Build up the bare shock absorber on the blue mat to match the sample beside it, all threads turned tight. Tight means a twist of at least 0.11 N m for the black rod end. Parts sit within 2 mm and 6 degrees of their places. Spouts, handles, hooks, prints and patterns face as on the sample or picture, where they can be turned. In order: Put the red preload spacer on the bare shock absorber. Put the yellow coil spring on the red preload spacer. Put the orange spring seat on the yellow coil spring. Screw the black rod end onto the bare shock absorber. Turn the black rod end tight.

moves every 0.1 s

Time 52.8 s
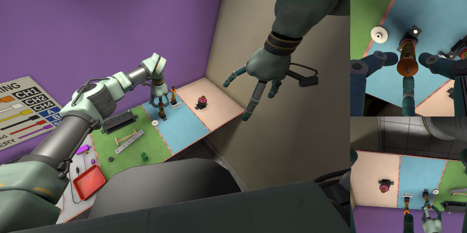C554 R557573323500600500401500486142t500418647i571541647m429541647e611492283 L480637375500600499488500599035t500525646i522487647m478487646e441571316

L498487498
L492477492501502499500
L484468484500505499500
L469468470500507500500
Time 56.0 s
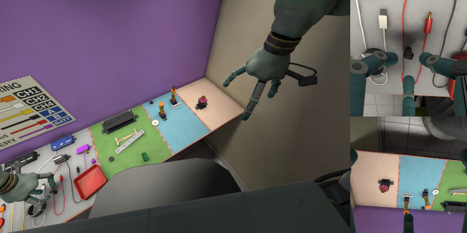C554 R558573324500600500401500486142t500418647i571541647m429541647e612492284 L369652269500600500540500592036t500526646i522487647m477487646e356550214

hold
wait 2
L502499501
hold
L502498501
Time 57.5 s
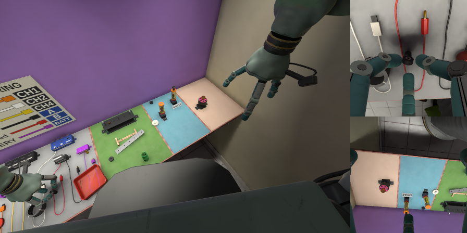C554 R558573324500600500401500486142t500418647i571541647m429541647e612492284 L369657269500600500554500584023t500519646i517491646m483490646e356552216

L500523499t500497499i496502498m503502499
L500517498t500501501i501499501m499499501
L501509499m499500501
Li502499501
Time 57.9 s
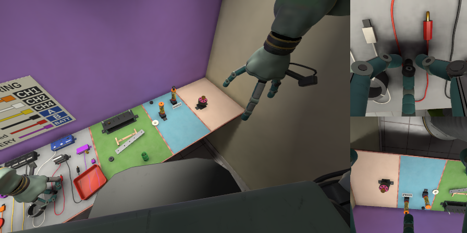C554 R558573324500600500401500486142t500418647i571541647m429541647e612492284 L369663269500600500555500584024t500520647i517490646m483490647e356555219

hold
hold
Lt500495500i497502500m504502500
Li496502500m505502500
Lt500494500i496502500m505502500
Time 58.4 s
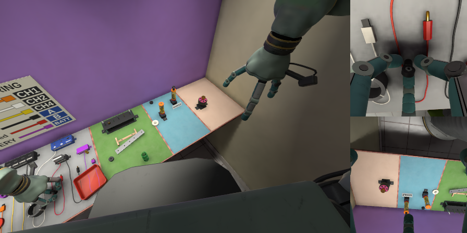C554 R558573324500600500401500486142t500418647i571541647m429541647e612492284 L369663269500600500555500584019t500517647i515491647m485491647e356555219

Lt500494500i496502500m505503500
Lt500495500i496503500m505503500
Lt500494500i496503500m505503500
Lt500498499i498501499m503502499
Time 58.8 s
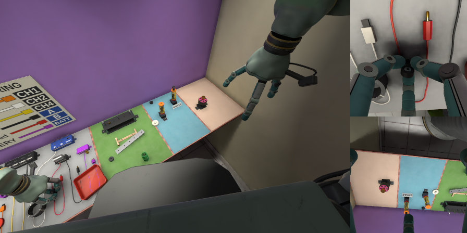C554 R558573324500600500401500486142t500418647i571541647m429541647e612492284 L369663269500600500555500584010t500511648i512493647m489494648e356555219

Lt500494496i492504495m508505495
Lt500490494i487507492m513507491
Lt500489494i486508491m514508491
Lm513507492
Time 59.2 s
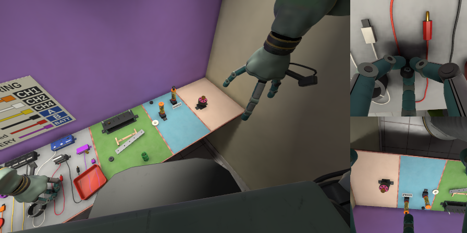C554 R558573324500600500401500486142t500418647i571541647m429541647e612492284 L369663269500600500555500584007t500510646i511493646m490495646e356555219

hold
Li487508492m513506492
hold
hold
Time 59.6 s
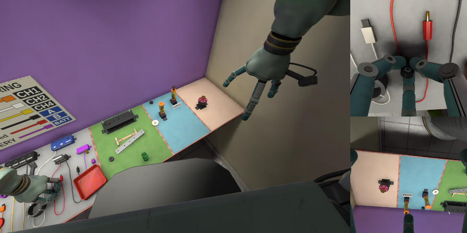C554 R558573324500600500401500486142t500418647i571541647m429541647e612492284 L369663269500600500555500584007t500510646i511494646m490495646e356555219

L501493499
L501485500
L503469502
L507456506
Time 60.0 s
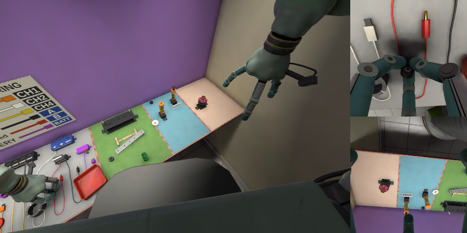C554 R558573324500600500401500486142t500418647i571541647m429541647e612492284 L369659269500600500555500584007t500510646i511494646m490495646e356554218

L515448513500497500500
L523448520500492500500
L533456530500486500500
L541465537500480500500
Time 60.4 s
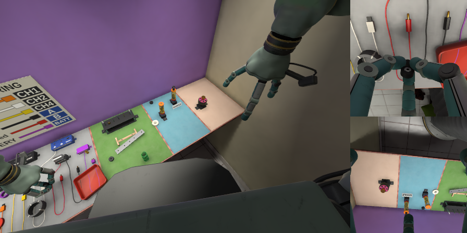C554 R558573324500600500401500486142t500418647i571541647m429541647e612492284 L375644275500600500549500587007t500510646i511494646m490495646e356551216

L549475545500477500500
L554482550500475500500e501529562
L557487553500475500500m513505493
L559489554500475500500
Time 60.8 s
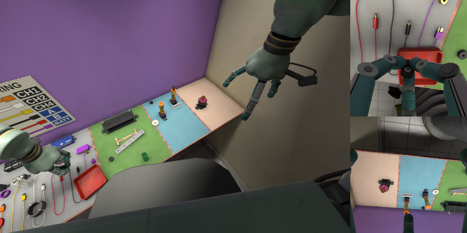C554 R558573324500600500401500486142t500418647i571541647m429541647e612492284 L391637290500600500525500597007t500510646i511494646m491495646e356559232

L559489554500475500500
L559489554500475500500
L559489554500475500500
L559490554500475500500
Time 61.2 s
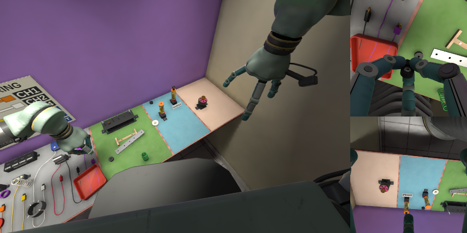C554 R558573323500600500401500486142t500418647i571541647m429541647e612492283 L409634307500600500498500600007t500510646i512494646m491495646e361567256

L559490554500475500500
L559489554500475500500
L559489554500475500500
L559489554501475500500
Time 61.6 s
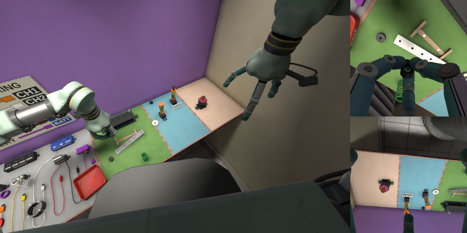C554 R558573323500600500401500486142t500418647i571541647m429541647e612492283 L428632325500600499471501596007t500510646i512494646m491495646e374572279

L559490554501475500500
L559489554501475500500
L558490553501476500500
L558489553500476500500
